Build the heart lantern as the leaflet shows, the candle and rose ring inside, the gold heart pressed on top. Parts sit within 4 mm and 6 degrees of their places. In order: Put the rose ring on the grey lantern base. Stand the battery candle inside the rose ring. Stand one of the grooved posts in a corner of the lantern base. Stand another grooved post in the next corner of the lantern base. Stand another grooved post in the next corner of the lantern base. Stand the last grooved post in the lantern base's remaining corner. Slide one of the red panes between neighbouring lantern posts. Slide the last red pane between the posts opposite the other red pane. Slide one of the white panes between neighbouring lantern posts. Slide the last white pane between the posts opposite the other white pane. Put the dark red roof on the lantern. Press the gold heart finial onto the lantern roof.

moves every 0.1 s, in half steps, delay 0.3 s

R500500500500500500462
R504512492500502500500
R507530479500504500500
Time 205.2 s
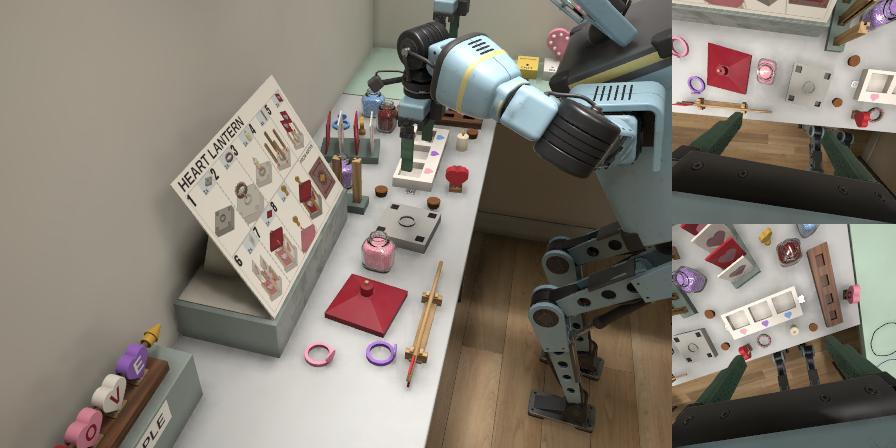C538 R564651616499600500542500591110e622614664 L534660506500600500541500591110e587622452

R510552464500506500500
R514570453500510500500
R518582445500512500500
R519588441499512498500e479520483
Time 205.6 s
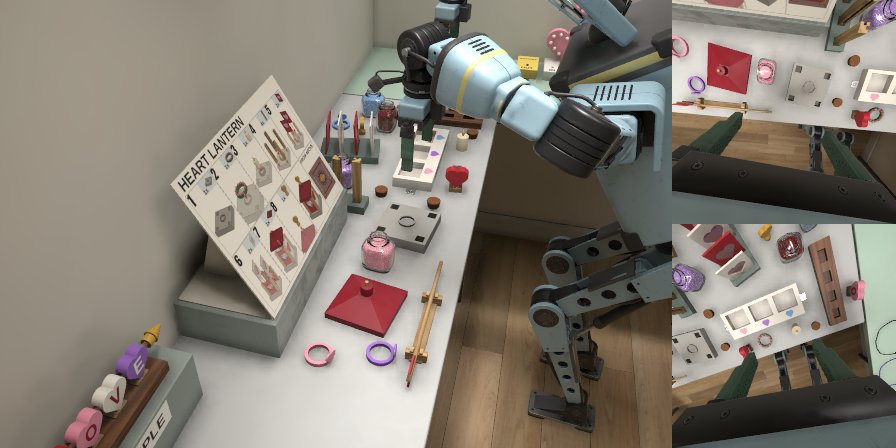C538 R565658612499600500544500590072e621616664 L534660506500600500541500591110e587622452

R518588439499512498500
R518588439500512500500
R518588442500512500500
R517586448500510500500
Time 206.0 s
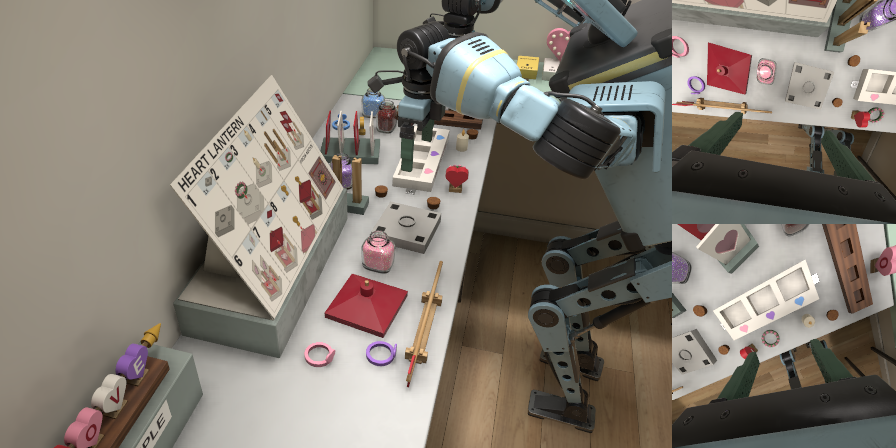C538 R569674601500600500551500586072e618620662 L534660506500600500541500591110e587622452

R512576457500508500500e478524472
R508564471
R503546482500502500500
R503534490
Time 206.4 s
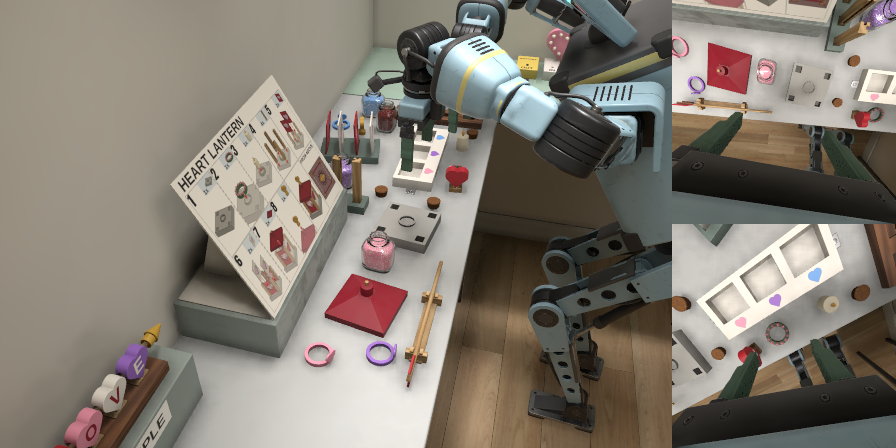C538 R572693589500600500558500581072e611626655 L534660506500600500541500591110e587622452

R500522497
R500512500
R500504500
hold
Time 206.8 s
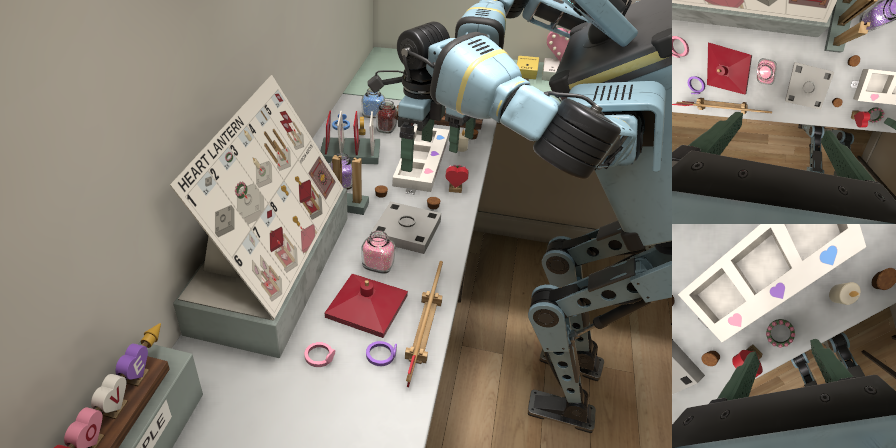C538 R573703585500600500560500580072e608631652 L534660506500600500541500591110e587622452

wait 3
R500508500
R499520498498502501500
R500530497
R500534497
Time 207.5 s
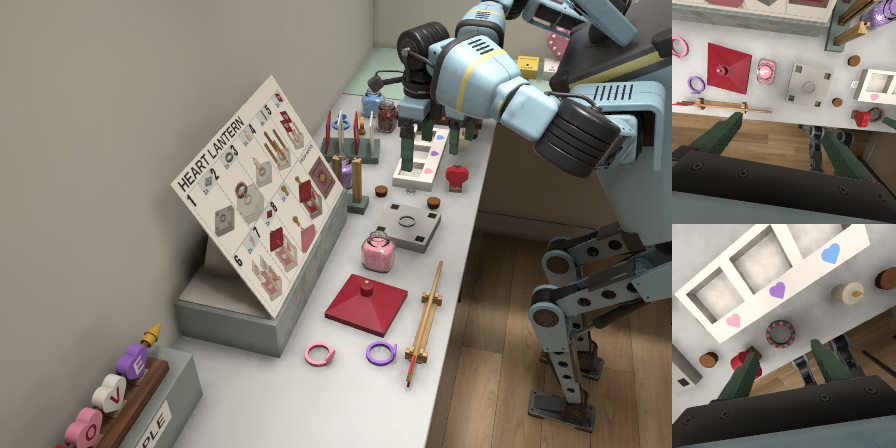C538 R573704585500600500559500580072e608631652 L534660506500600500541500591110e587622452

R499536498
R499536498
R500538497e494514492
R500536497
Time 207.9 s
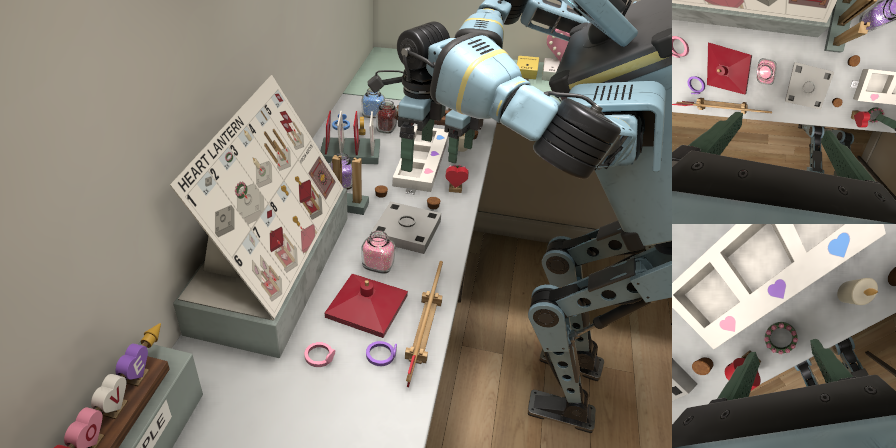C538 R573711585500600500560500580072e607635651 L534660506500600500541500591110e587622452

R499532498
R499526498
R498520497
R498516497
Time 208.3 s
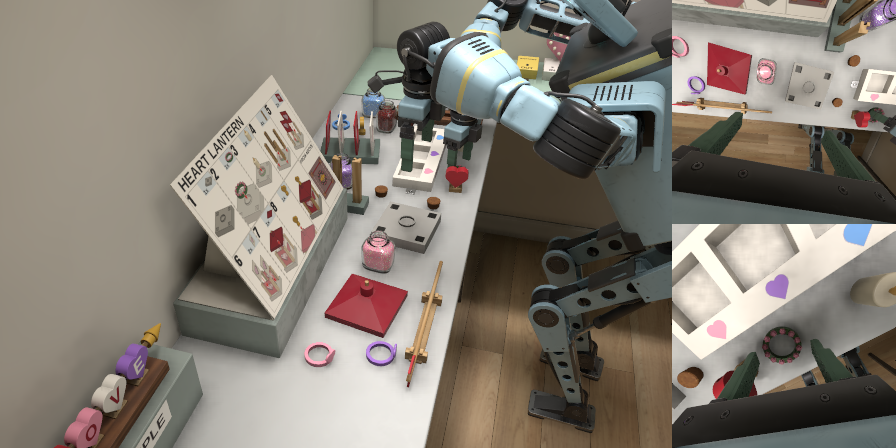C538 R573719584500600500560500580072e605638650 L534660506500600500541500591110e587622452

R499512498
R500506500
R500502500
hold
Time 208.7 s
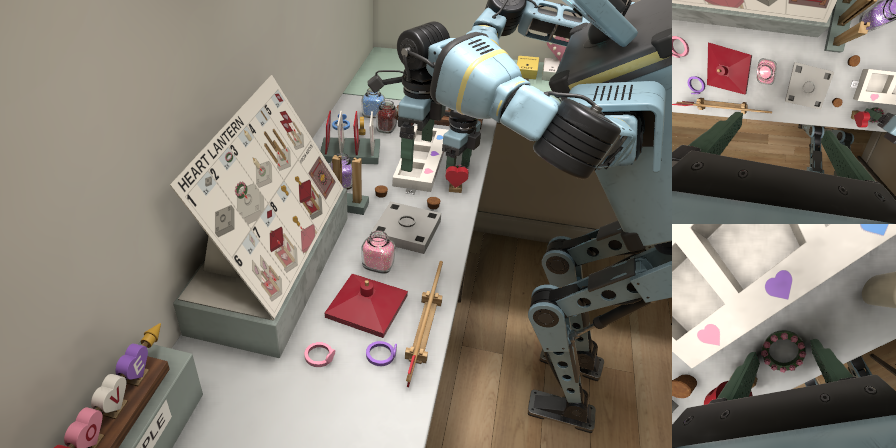C538 R572723584500600500560501580072e604641649 L534660506500600500541500591110e587622452

hold
R500500500500500500482
hold
hold
hold
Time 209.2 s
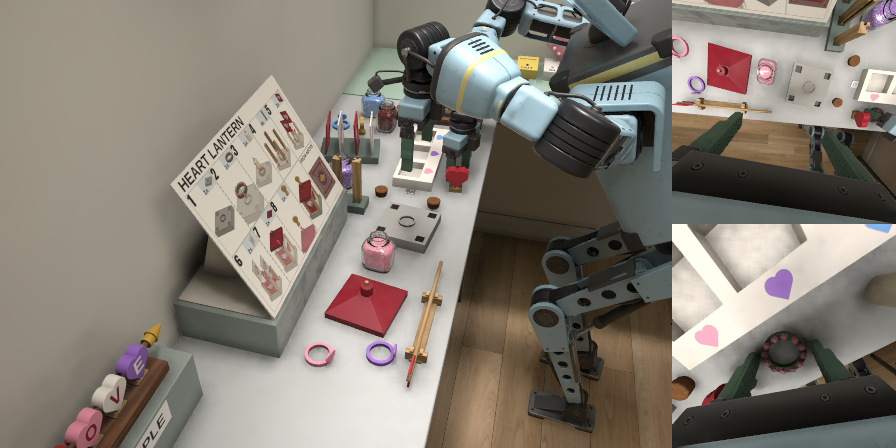C538 R572723584500600500560501580072e604642649 L534660506500600500541500591110e587622452

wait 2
R501490502
R502478503
R501466504
R502458503
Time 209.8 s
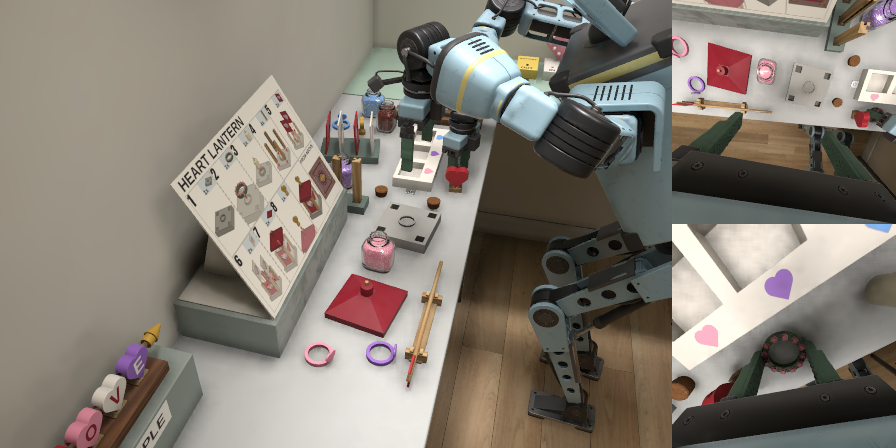C538 R572723584500600500560501580056e604642649 L534660506500600500541500591110e587622452

R502452503
R502452503
R502450503
R502452503e511470504
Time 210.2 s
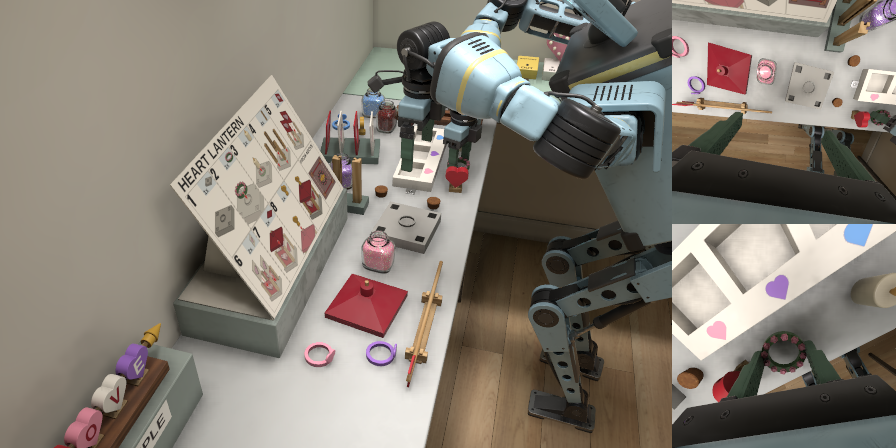C538 R573716584499600499560501580056e606638651 L534660506500600500541500591110e587622452

R501450504e511472504
R501450504e511474504
R501454504e511476504
R501460504
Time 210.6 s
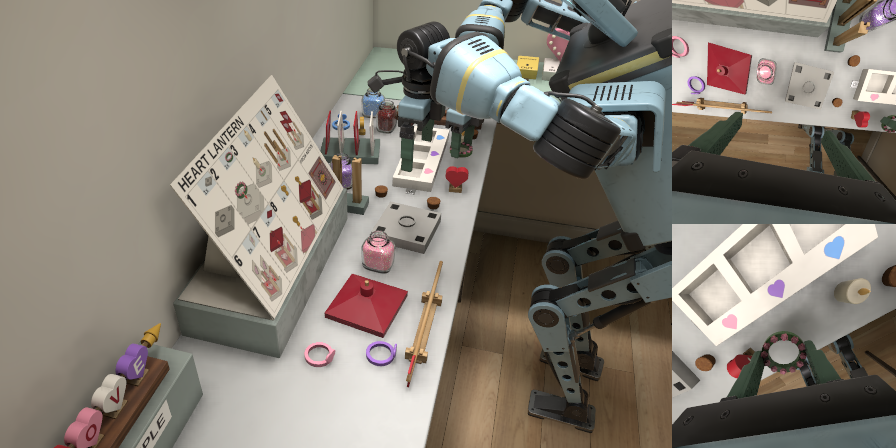C538 R574706585499600500560501580056e608632652 L534660506500600500541500591110e587622452

R501476502
R500492500
R500500500
hold
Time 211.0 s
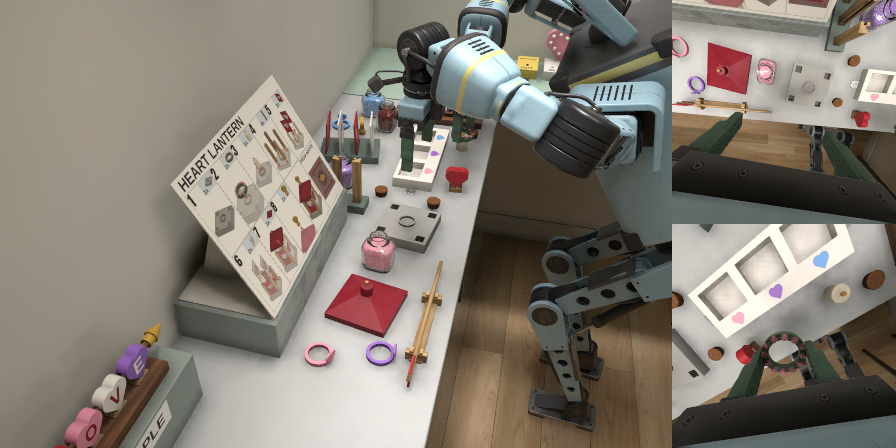C538 R574695586499600500560501580056e610627653 L534660506500600500541500591110e587622452

hold
B501502504
B502507510
B504512517
B505516524
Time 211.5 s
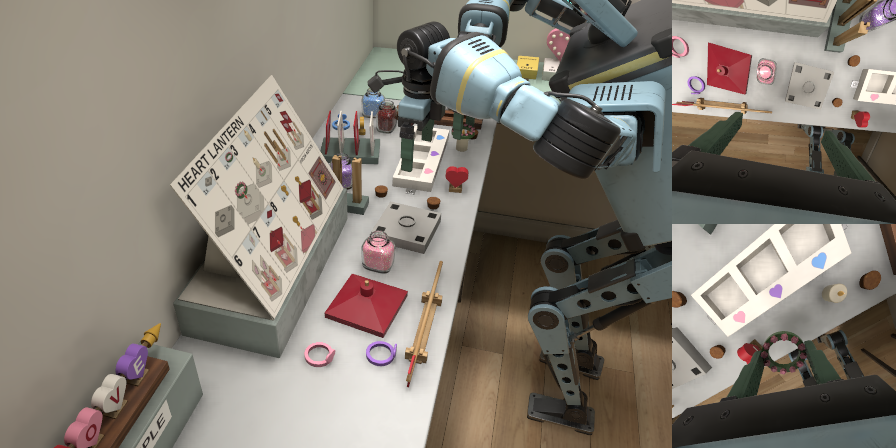C538 R574695586500600500560501580056e610627653 L534660506500600500541500591110e587622452

B506521531
B508525536
B509528541
B509531546
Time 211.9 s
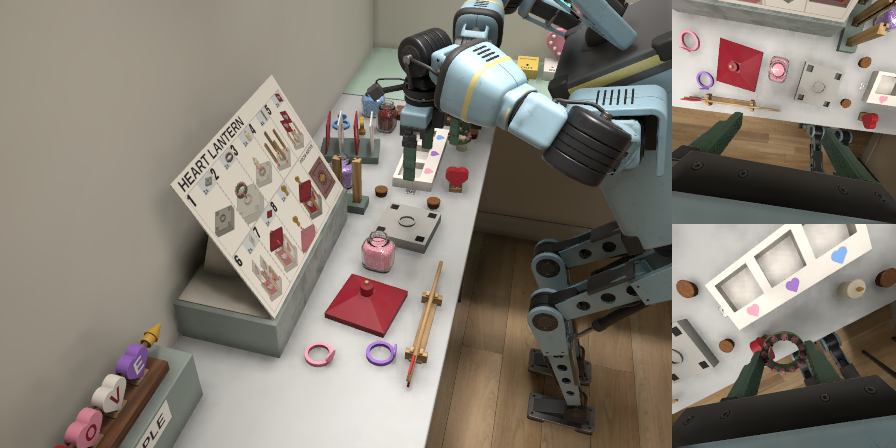C538 R570695578500600500556501583056e603627646 L534660495500600500536500593110e589622444

B509533549
B510535552
B511537554
B511538556
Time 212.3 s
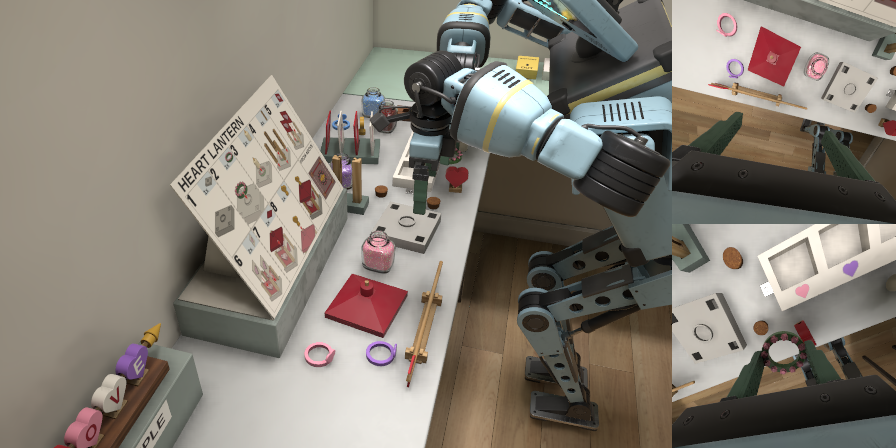C538 R560695555500600500546501589056e585627627 L535660469500600500524500597110e596622424

B510537555
B510537554
B510536552
B510534550
